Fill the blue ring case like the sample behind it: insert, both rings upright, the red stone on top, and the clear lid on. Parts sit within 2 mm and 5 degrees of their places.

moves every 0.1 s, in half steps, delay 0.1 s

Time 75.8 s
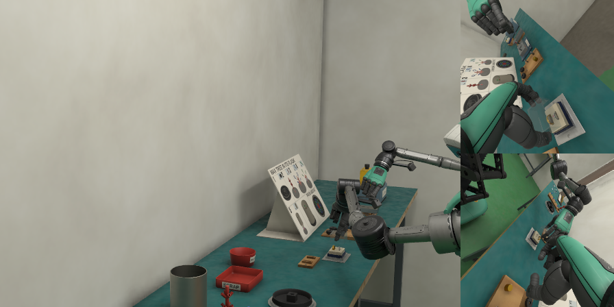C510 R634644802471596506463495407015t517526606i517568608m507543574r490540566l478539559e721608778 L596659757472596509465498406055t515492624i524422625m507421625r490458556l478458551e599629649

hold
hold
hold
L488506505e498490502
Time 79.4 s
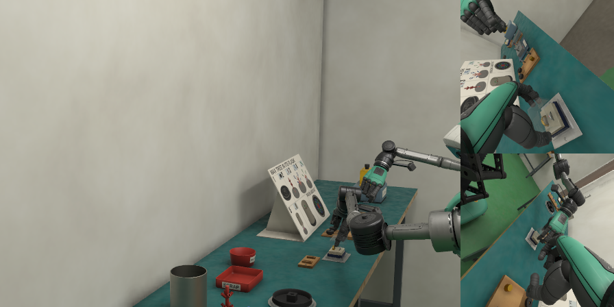C510 R634644802471596506463495407015t517526606i517568608m507543574r490540566l478539559e721608778 L597664758470595512463500407055t515492624i524422625m506421625r490457556l478458551e596626647

hold
L504498498
L506498498
L506498496
L504500496
L502500498
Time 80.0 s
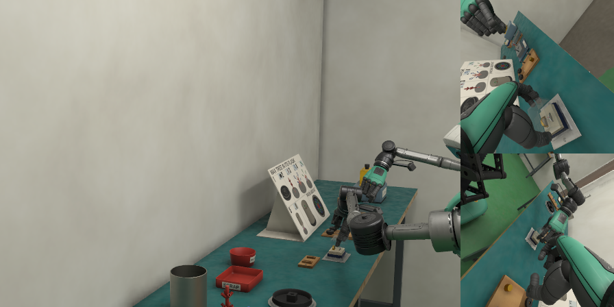C510 R634644802471596506463495407015t517526606i517568608m507543574r490540566l478539559e721608778 L598664757470595512463500407055t515492624i524422625m506421625r490457556l478458551e596626647

hold
hold
hold
hold
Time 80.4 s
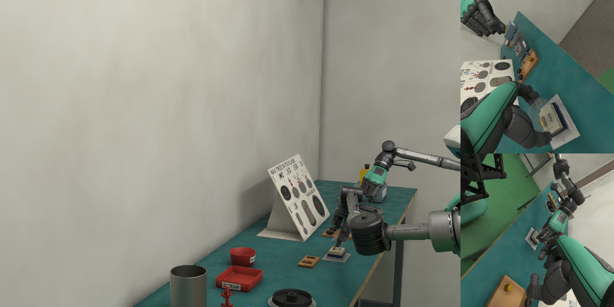C510 R634644802471596506463495407015t517526606i517568608m507543574r490540566l478539559e721608778 L598664757470595512463500407055t515492624i524422625m506421625r490457556l478458551e596626646

L498498502
L494498504
L490500503
L488502503
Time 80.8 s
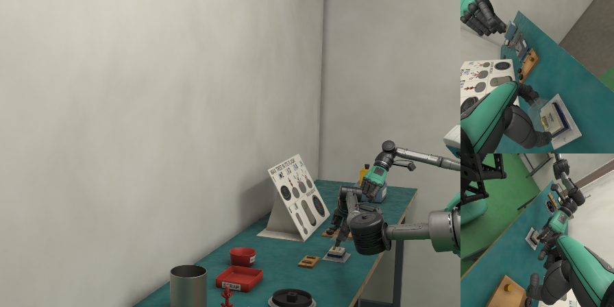C510 R634644802471596506463495407015t517526606i517568608m507543574r490540566l478539559e721608778 L597664758470595512463500407055t515492624i524422625m506421625r490457556l478458551e596626647

L492502501
hold
L500500500
hold
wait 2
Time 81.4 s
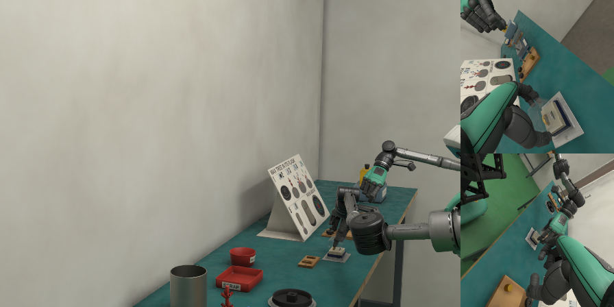C510 R634644802471596506463495407015t517526606i517568608m507543574r490540566l478539559e721608778 L596665758470595512463500407055t515492624i524422625m506421625r490457556l478458551e597626647

L500502500
L500506500
L500510500
L500508500
hold
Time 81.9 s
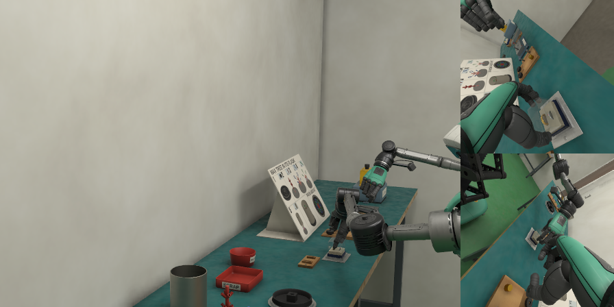C510 R634644802471596506463495407015t517526606i517568608m507543574r490540566l478539559e721608778 L596666758470595512463500407055t515492624i524422625m506421625r490457556l478458551e597627647

hold
hold
L502510498t500494500i500503500m500503500
L502520498t499500500i500501500m500501500
L500518498t500501500i500499500m500499500
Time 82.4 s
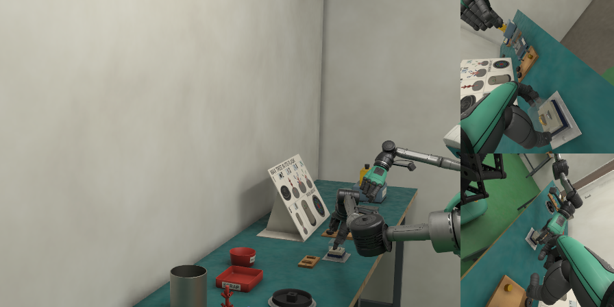C510 R634644802471596506463495407015t517526606i517568608m507543574r490540566l478539559e721608778 L596668758470595512463500407056t515492624i524421625m506421625r490457556l478458551e597627647

Lt500501500i500498500m500498500
Lt500502500i500497500m500497500
L500498500t500503500i500497500m500497500
Lt500507500i500490500m500490500r500501502l501502502
Lt500504500r500502506l500501503
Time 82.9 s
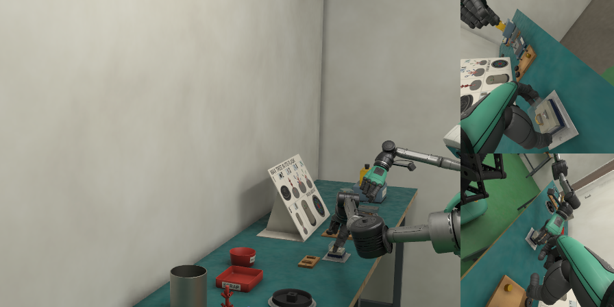C510 R634644802471596506463495407015t517526606i517568608m507543574r490540566l478539559e721608778 L596669758470595512463500407062t515495624i524418625m506418625r490457556l478458551e597628647

Lt500501500i500493500r500501505l501502506
L500490500r500501503l500501504
L500478500r500500502
L500462500t500499500r500500502l500500502
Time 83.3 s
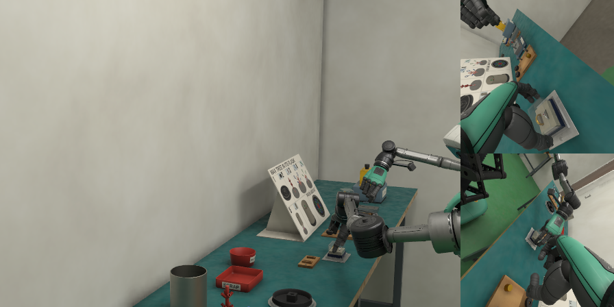C510 R634644802471596506463495407015t517526606i517568608m507543574r490540566l478539559e721608778 L596669758470595512463500407075t515499624i524409625m506409625r490459562l479460556e597628647

L500454500r500500502
L500452500r500500502l500500502e496472504
L500458500r500500502
L500472498
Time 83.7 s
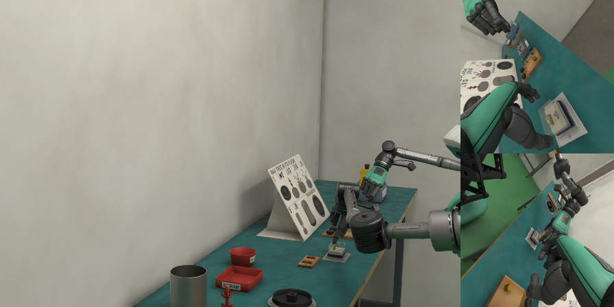C510 R634644802471596506463495407015t517526606i517568608m507543574r490540566l478539559e721608778 L596660758470595512463500407074t515498624i524409625m506409625r490459564l478460558e596624648

L502488498r500501501l501501501
Lr500501501
hold
L500500500t500499500i500501500m500501500
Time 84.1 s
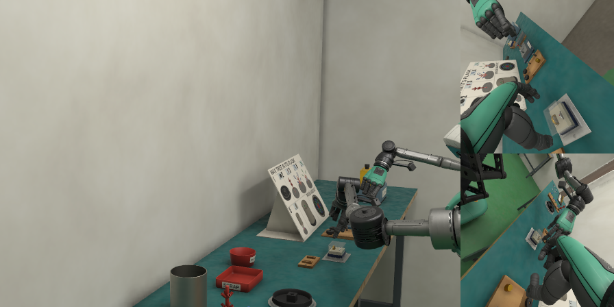C510 R634644802471596506463495407015t517526606i517568608m507543574r490540566l478539559e721608778 L596657758470595512463500407074t515498624i524409625m506409625r490460566l479461560e596622648

L500512500t500496500m500502500
L500528498t500499500m500501500
L498540496500502502500
L498542496
L498540498502504502500
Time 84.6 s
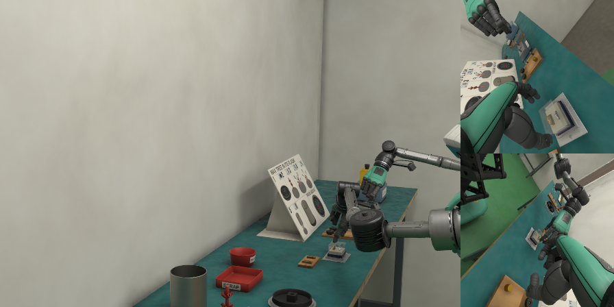C510 R634644802471596506463495407015t517526606i517568608m507543574r490540566l478539559e721608778 L596662758470595512462500407071t515496624i524409625m506410625r490460566l479461560e596624647

L500538498
L500526498
L500512498
hold
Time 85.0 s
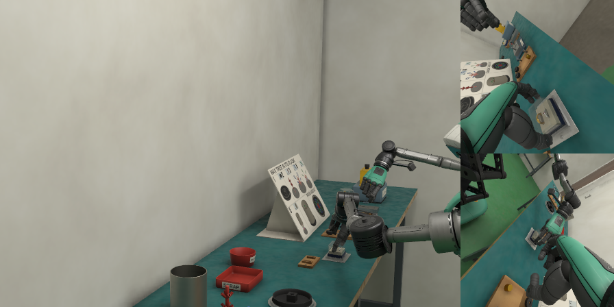C510 R634644802471596506463495407015t517526606i517568608m507543574r490540566l478539559e721608778 L595669758469594514461500408072t515497624i524410625m506410625r490460566l479461560e597628646

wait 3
Lt500496500i500504500m500504500
Lt500495500i500505500m500505500
Li500505500m500505500
Lt500496500i500505500m500505500
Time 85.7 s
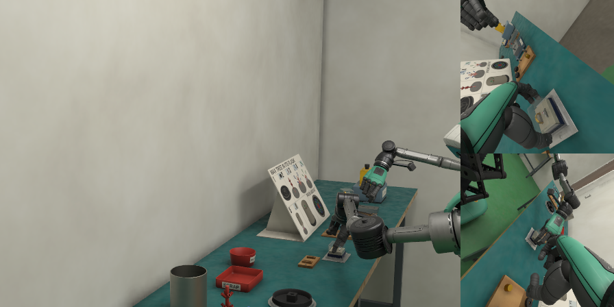C510 R634644802471596506463495407015t517526606i517568608m507543574r490540566l478539559e721608778 L595670758469594514461500408065t515494624i524413625m506413625r490460566l479461560e597629646

Lt500496500i500505500m500505500
Lt500496500i500505500m500505500
Lt500501500i500505500m501500500
Lt500497500i500501500m500501500
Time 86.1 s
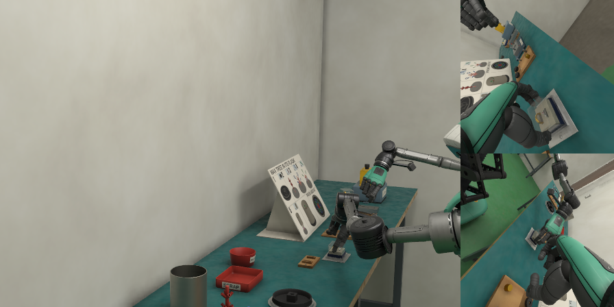C510 R634644802471596506463495407015t517526606i517568608m507543574r490540566l478539559e721608778 L595669758469594514461501408058t515492624i524419626m506418625r490460566l479461560e597628646

Lt500492500i499502500m500503500r500500498l500499498
Lt500487499i499504500m500506499r500500497l501500497
Ll501500497
Lt501488499i500507499m500507499r500500497l501500497
Lr500500497
Lr500500497l500500498
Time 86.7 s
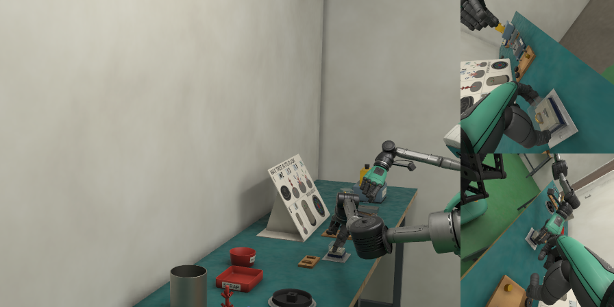C510 R634644802471596506463495407015t517526606i517568608m507543574r490540566l478539559e721608778 L595669758469594514461500408055t515489624i524419626m506418625r490460563l480461556e597628646

Lr500500497l500500498
L500498500
L500492500r500499497l500499498
L500488500
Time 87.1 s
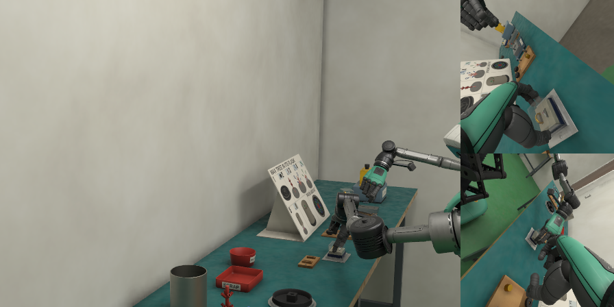C510 R634644802471596506463495407015t517526606i517568608m507543574r490540566l478539559e721608778 L595669758469594514461500408055t515490624i524419625m506419625r491460559l479461554e597628646

L500486498
L500484498r499499499l500499499
L500476500
L500470500
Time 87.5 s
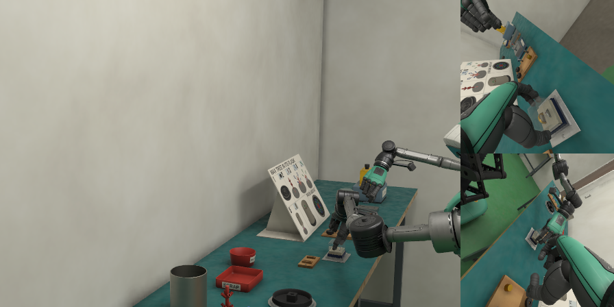C510 R634644802471596506463495407015t517526606i517568608m507543574r490540566l478539559e721608778 L595667757469594514461500408055t515490624i524419625m506419626r490459557l479460552e596627646

L502464500t500487499r500498499l500499499
L500466500
L500478500
L500492500
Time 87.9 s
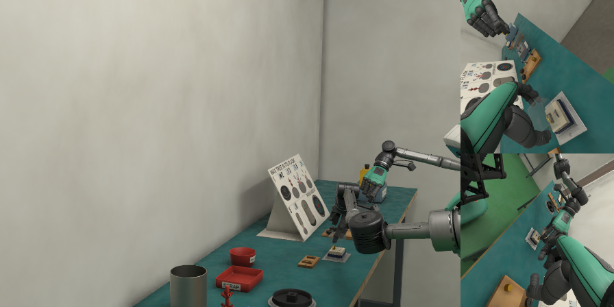C510 R634644802471596506463495407015t517526606i517568608m507543574r490540566l478539559e721608778 L595660758469594514461501408055t515490624i524419625m506419626r490457556l478458551e596625647

hold
hold
hold
L496512500
L494524502500498502500
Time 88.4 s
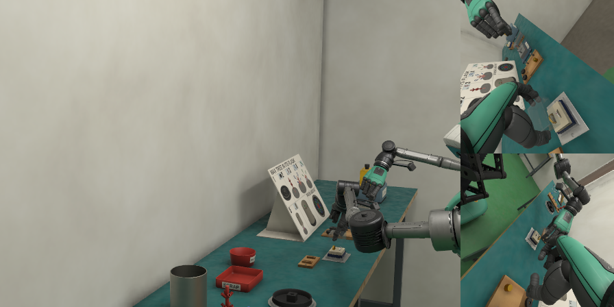C510 R634644802471596506463495407015t517526606i517568608m507543574r490540566l478539559e721608778 L595660758469594514461501408055t515490624i524419625m506419626r490457556l478458551e596624647

L494530502e500506498
L498524502
L498514500
L502504500502500500500
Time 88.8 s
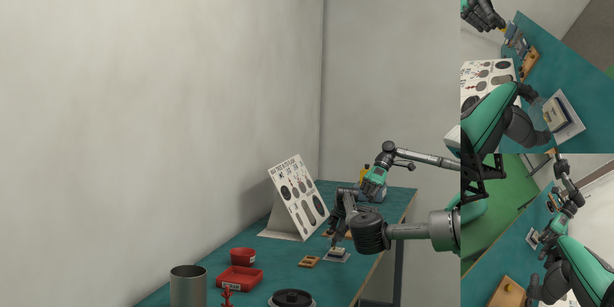C510 R634644802471596506463495407015t517526606i517568608m507543574r490540566l478539559e721608778 L594665758468594513461500408055t515490624i524419625m506419626r490457556l478458551e596626647

hold
hold
hold
L496500500
L494500502
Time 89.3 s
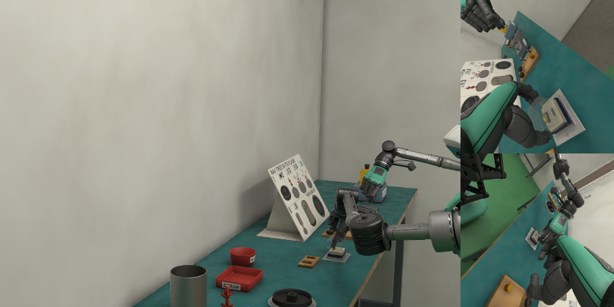C510 R634644802471596506463495407015t517526606i517568608m507543574r490540566l478539559e721608778 L594665758468594514461501408055t515490624i524419625m506419626r490457556l478458551e596626647

L494498502
L498498502
L498498502
L498498502
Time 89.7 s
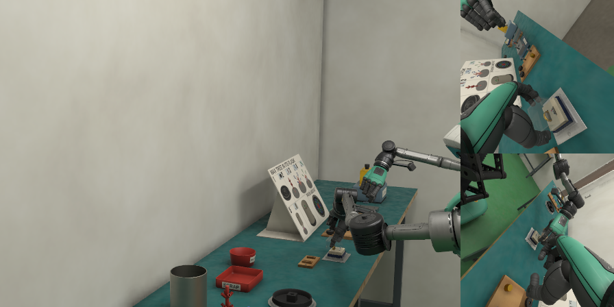C510 R634644802471596506463495407015t517526606i517568608m507543574r490540566l478539559e721608778 L593665758468594514461501408055t515490624i524419625m506419626r490457556l478458551e596626647

hold
hold
hold
hold
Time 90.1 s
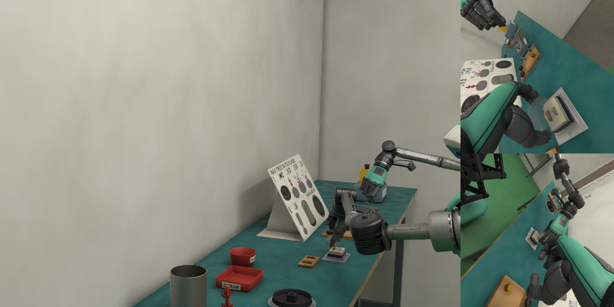C510 R634644802471596506463495407015t517526606i517568608m507543574r490540566l478539559e721608778 L593665759468594514461501408055t515490624i524419625m506419626r490457556l478458551e596626647

hold
L504498496
L511496493
L517496491
L521494491
L514496495
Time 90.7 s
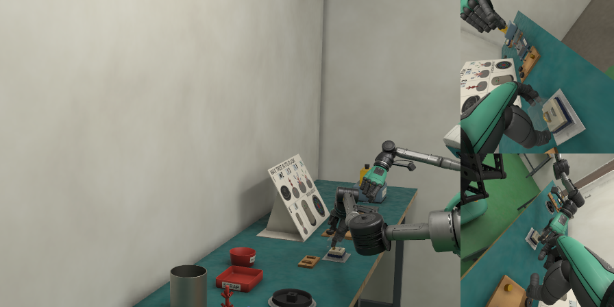C510 R634644802471596506463495407015t517526606i517568608m507543574r490540566l478539559e721608778 L595665758468594514462501408055t515490624i524419625m506419626r490457556l478458551e596626646

hold
hold
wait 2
L504498498
L506498496
